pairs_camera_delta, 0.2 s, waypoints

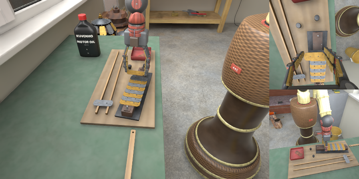R 8 -93 749, 0 79 61, 97 13 -18, 79. Camera 504, -2 -76 -65

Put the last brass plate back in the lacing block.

position x=+20 y=-8 z=+13 rotation rx=-0.4 ry=+1.2 rz=+0.5 grip=-4
